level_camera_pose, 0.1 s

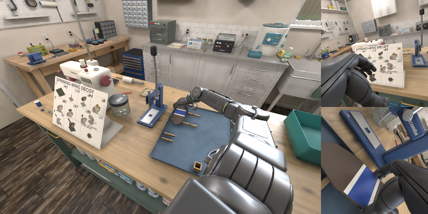R 138 557 647, 8 98 19, -92 0 40, 69, tips 11 -1 104, 20 82 106, 5 80 105, -9 36 47, -18 35 43. L -454 293 136, 46 81 36, 20 30 -93, 58, tips 13 -6 105, 18 -76 105, 3 -77 105, -11 -76 102, -23 -73 92. Base. Head -47 39. Camera 1483, 0 63 77, 100 0 0
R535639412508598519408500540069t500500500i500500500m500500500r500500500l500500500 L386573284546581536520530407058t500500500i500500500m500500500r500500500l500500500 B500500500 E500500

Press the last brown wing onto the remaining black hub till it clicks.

R529628405501600508409498541055t501530498i499490501m501485499r500499500 L404570290531587539490544411037t500489500i500511500m500512500r500511500l500511500
